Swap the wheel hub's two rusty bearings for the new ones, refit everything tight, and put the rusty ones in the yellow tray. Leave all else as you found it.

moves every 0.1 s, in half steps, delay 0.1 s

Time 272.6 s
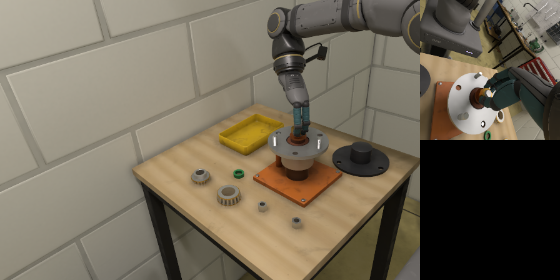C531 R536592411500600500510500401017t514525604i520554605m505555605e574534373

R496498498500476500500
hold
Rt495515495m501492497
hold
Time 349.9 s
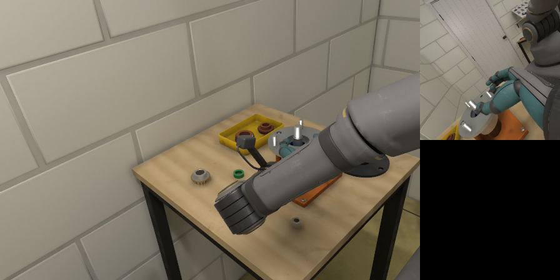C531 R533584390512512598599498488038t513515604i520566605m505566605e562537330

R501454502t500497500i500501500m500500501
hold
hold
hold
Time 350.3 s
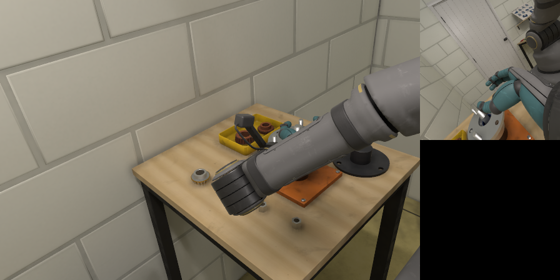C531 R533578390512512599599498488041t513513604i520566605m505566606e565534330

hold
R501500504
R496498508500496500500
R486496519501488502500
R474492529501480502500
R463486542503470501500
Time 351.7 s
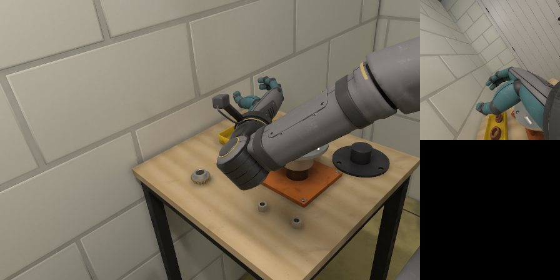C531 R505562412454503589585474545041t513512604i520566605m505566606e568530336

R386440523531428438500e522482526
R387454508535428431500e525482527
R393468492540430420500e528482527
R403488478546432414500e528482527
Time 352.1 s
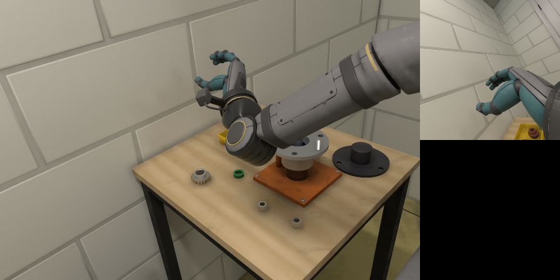C531 R487554414427510568552443563042t513512604i520566605m505566606e572528341

R411514468545434410500e527484525
R404548461529430413500
R393586456499432423500
R396614459469442432500e466522518
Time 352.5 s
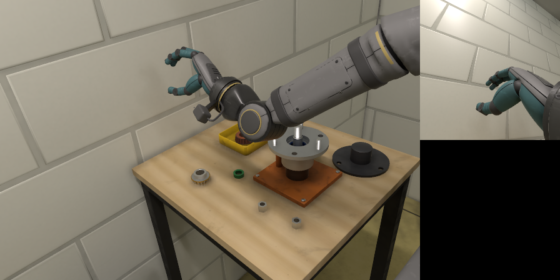C531 R471558408417537542492418556042t513512604i520566605m505566606e573526345

R416632467451458434500e455530518
R443636480446476433500e453534519
R473632496447492432500e454536521
R501624512454508432500e458538523
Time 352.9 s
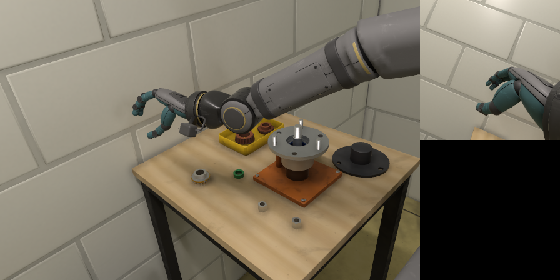C531 R457581401432573509451445568042t513512604i520566605m505566606e566532348

R523612528463522433500e461538524
R541596535471530438500e466536525
R552580542478536442500e468534524
R558564548486540450500e472532523
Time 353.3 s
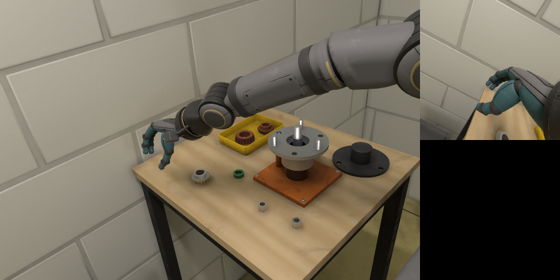C531 R463602406467594496447485584042t513512604i520566605m505566606e560538352

R561548551492542455500e476532521
R560536547496540462500e479530519
R555524543499536467500e482526517
R548514535501532473500e487520513
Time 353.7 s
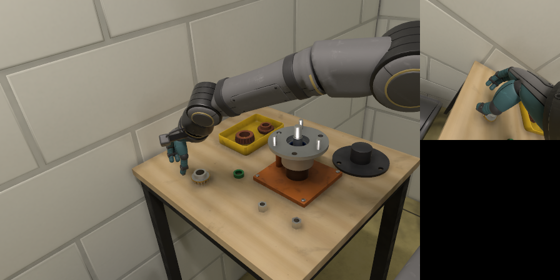C531 R472609413488599497464498593042t513512604i520566605m505566606e556543355

R539508529503526479500e489516512
R529504522503520486500e493512507
R518502512502512492500
hold
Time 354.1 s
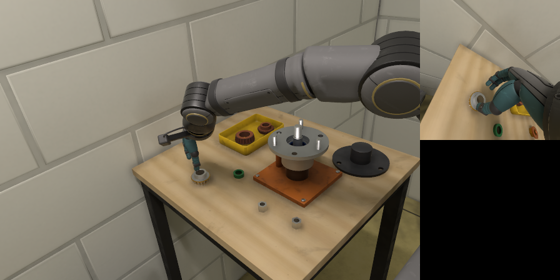C531 R478610417499600500478500597042t513512604i520566605m505566606e555545356

hold
hold
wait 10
R502516503
R502534503
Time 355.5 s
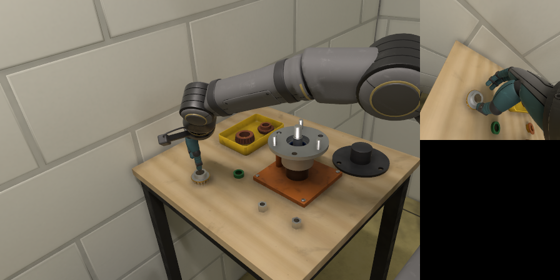C531 R479611418500600500479500598042t513512604i520566605m505566606e554545357

R504548502
R504548502t500503500i500498500m500496499
R504536502t500509500i500492500m500491499
R501518502t500512500i500488500m500487499
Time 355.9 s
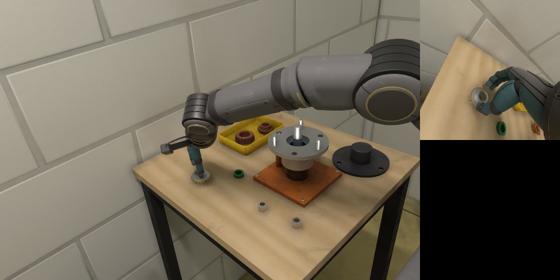C531 R479619418500600500479500598036t513514604i520564605m505563605e553548357

R500504500501500502500t500511500i500489500m500490500
Rt500502500i500496500m500499500
Rt501502499i500500499m500499499
Rt501510498i499497499m500495498
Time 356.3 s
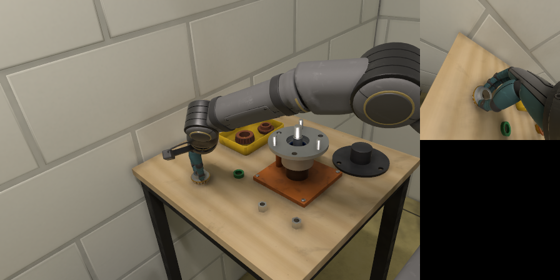C531 R479619418500600500479500598026t512519605i520557606m505558606e553548356

R501500502t502518495i499493498m500491497
Rt502519495i499492498
Rt501519495i499491498m499490497
Rt501518495
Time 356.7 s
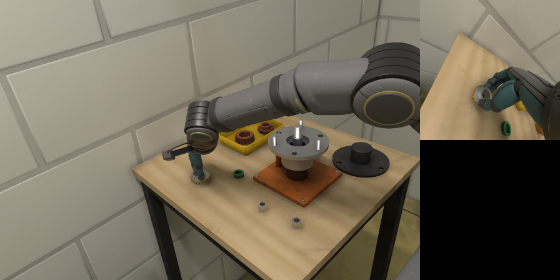C531 R479619418500600500479500598024t513521604i520557605m506557605e553548356

R501488502
R501470502
R510442501
R527416497
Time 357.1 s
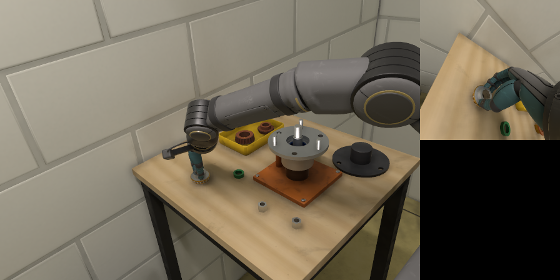C531 R479617418500600500479500598024t513521604i520557605m505557605e554546356

R553400493500502500500
R581394492
R605396488
R621404487
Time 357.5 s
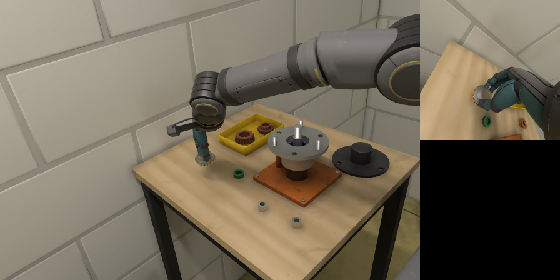C531 R490599417499600501480499598024t513520604i520557605m505557605e565533353

R629412484
R634422485499502498500
R637430485
R639440484
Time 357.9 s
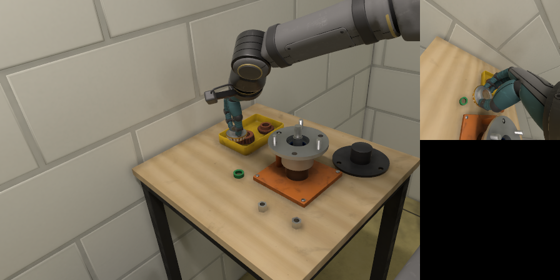C531 R509587414499600501480499598024t513520604i520557605m505557605e586521349

R631454484499502498500
R616472487
R590494490
R559516494
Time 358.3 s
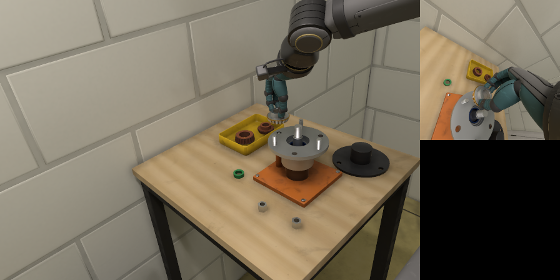C531 R530580411499600500481500598024t513520604i520557605m505557605e606517348

R532522498
hold
R504506502
hold
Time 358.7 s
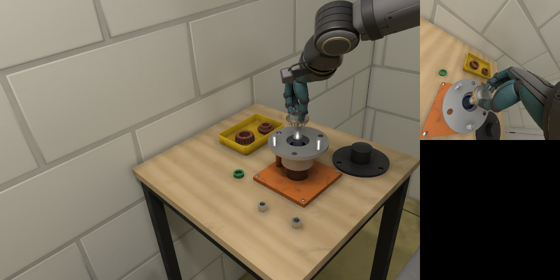C531 R536583411500600500481500598024t513520604i520557605m505557605e610517347

hold
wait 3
Rt500518495m500490496
hold
hold
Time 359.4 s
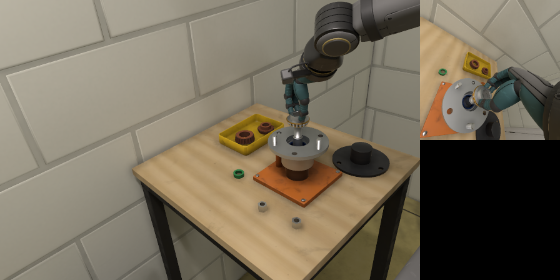C531 R536583411500600500481500598024t513520604i520557605m505557605e610517347

R501502502
R503506501
R503512501
R501514502
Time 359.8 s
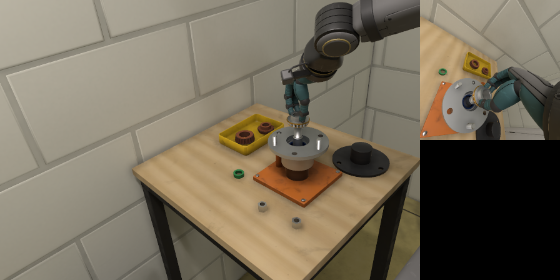C531 R536583411500600500481500598024t512520604i520557605m505557605e610517347

R501514502
R500514500
R500514500
R500514500
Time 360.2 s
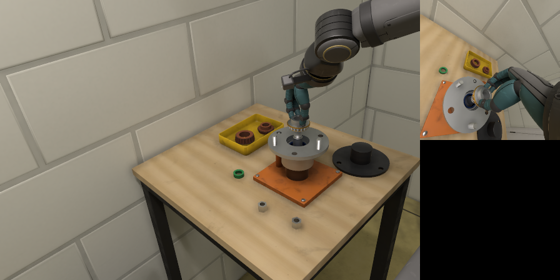C531 R536586411500600500481500598024t512520604i520557605m505557605e609517347

R499514503
R501514502
R501514502
R501514502
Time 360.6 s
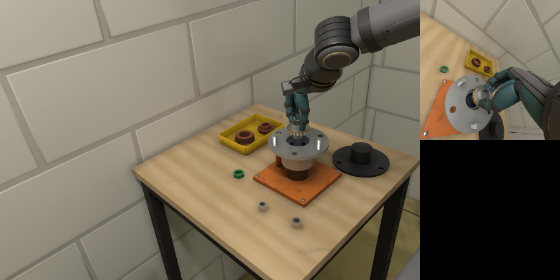C531 R536588411500600500481500598024t512520604i520557605m505557605e608517348

R501514502
R498514501
R500512500
R500514500
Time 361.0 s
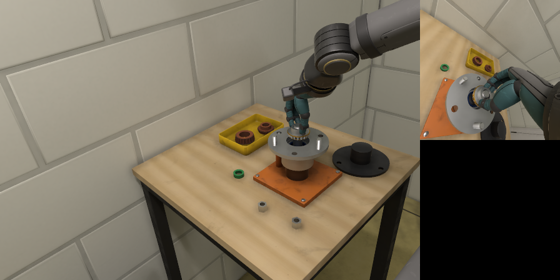C531 R536591411500600500481500598024t512520604i520557605m505557605e607517348

R501514502
R501514502
R501514502
R501514502
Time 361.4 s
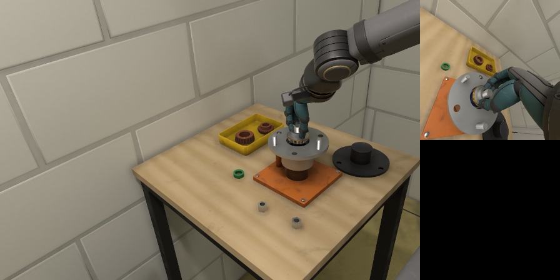C531 R536594411500600500481500598024t512520604i520557605m505557605e606517348

R501514502
R501514502
R501512502
hold
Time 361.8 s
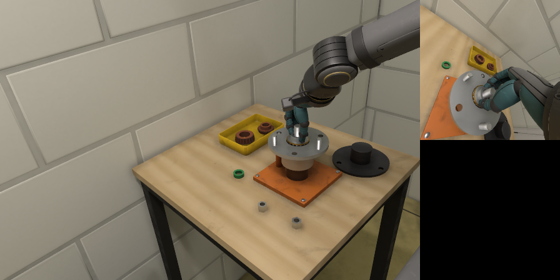C531 R536596411500600500481500598024t512520604i520557605m505557605e605517348

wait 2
Rt501514496i499493498m500492497
Rt500505499i500498499m500497499
Rt500499500i500501500m500501500
Rt500499500
Rt500498500i500502500m500502500
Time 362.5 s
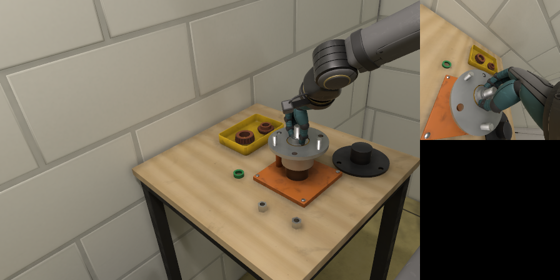C531 R536596411500600500481500598027t512518604i520558605m505558605e604517348

Rt500498500i500502500m500502500
Rt500495500i500506500m500506500
Rt500495500i500507500m500508500
Rm500506500
Rm500504500
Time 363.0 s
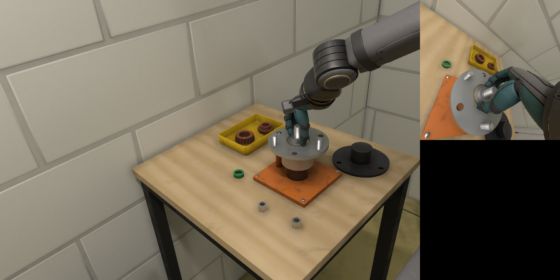C531 R536596411500600500481500598039t512514604i520565605m505565605e605517348

R500490500
R500470500m501500500
R501448504500506500500t500497500i499502500m500502500
R499432510500518500500
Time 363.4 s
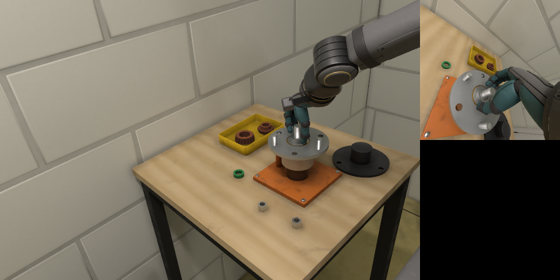C531 R536591411500600500483500599042t512512604i520567605m506567605e606517348

R501436526500534500500
R502454549500552500500i500501500
R506480573500564500500
R506506592500570500500
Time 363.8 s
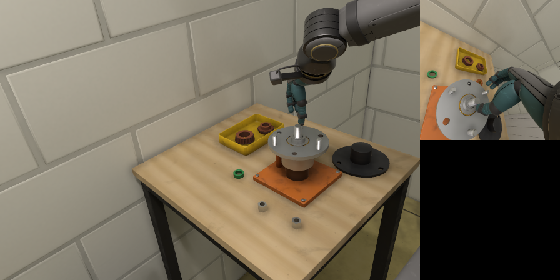C531 R537584419500600500512500599045t512510604i520568605m505568605e600518348

R507532604500572500500
R507554608500572500500
R507572604502570499500
R506588595502566499500
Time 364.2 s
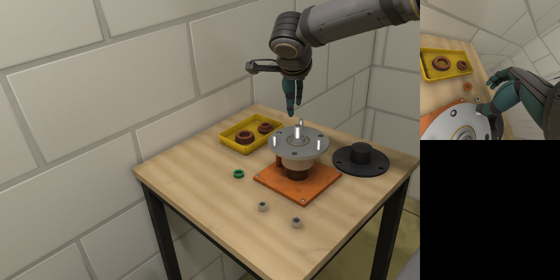C531 R538593436500600500551500586045t512510604i520568605m505568605e580524355

R506594578502558499500
R504594557501550502500
R504580535501538502500
R503562519501528502500
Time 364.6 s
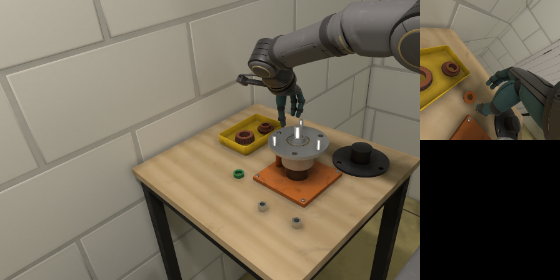C531 R538606445500600500572500570045t512510604i520568605m505568605e566536365

R503540508500518500500
R501520504
hold
hold
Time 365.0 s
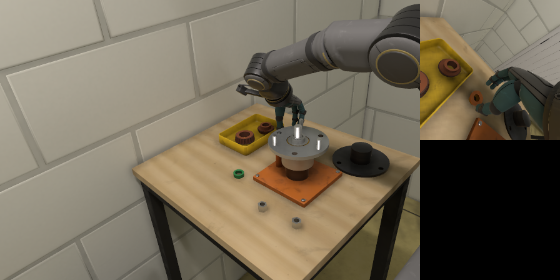C531 R538612446500600500577500564045t512510604i520568605m505568605e563540367

hold
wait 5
R502518499
R502536499
R502550499
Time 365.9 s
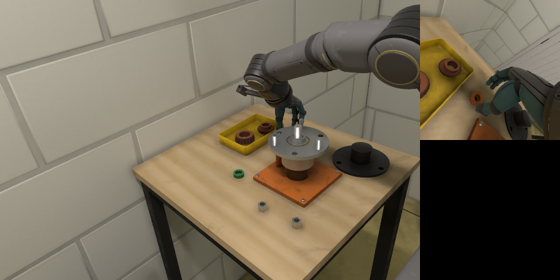C531 R538614446500600500577500564045t512510604i520568605m505568605e563540367

R503548501t501503500i500497500m500497500
R503534501t501509500i500492500m500492500
Rt500512500i500488500m500488500
Rt500503500i500497500m500497500
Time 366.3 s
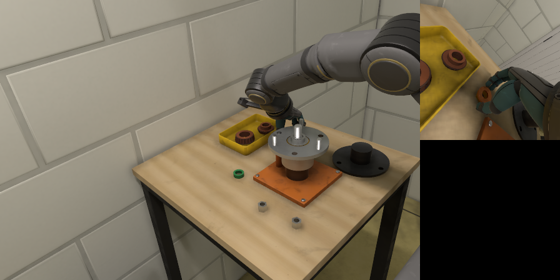C531 R538620446500600500577500564032t513517605i520561605m505562605e561542368

Rt500505499i500498500m500498499
Rt501510498i500498499m500497498
Rt501514497i499494499m500494498
hold
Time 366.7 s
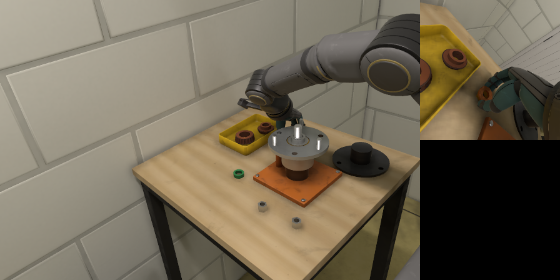C531 R538621446500600500577500564029t513519604i520561605m505561605e561542368

Ri499493498m500493498
hold
Rt501512497
R500490500i499493499
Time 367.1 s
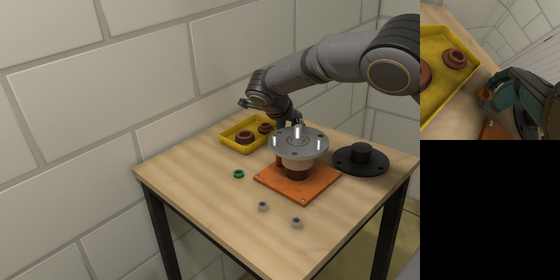C531 R538621446500600500577500564029t513519604i520560605m505560605e561542368

R500472500
R500442493
R501410483
R498388465
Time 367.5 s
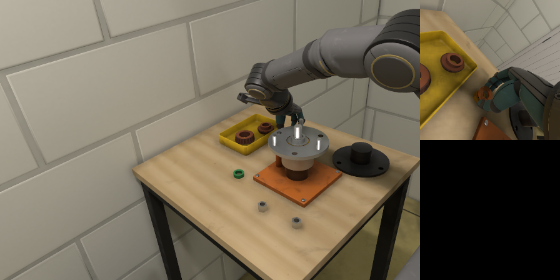C531 R538611444500600500577500564029t513519604i520560605m505560605e563539366

R497376445500498500500
R495376424
R494384408
R494398398
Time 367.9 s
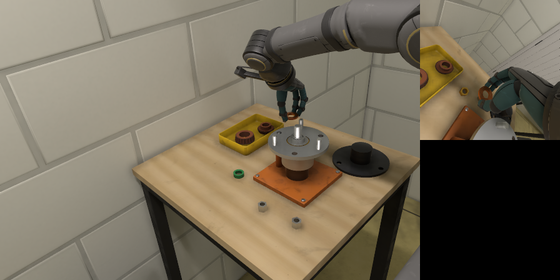C531 R537590432500600500576500565029t513519604i520560605m505560605e571530358

R493418389
R494448394
R494482405
R495512431499498498500
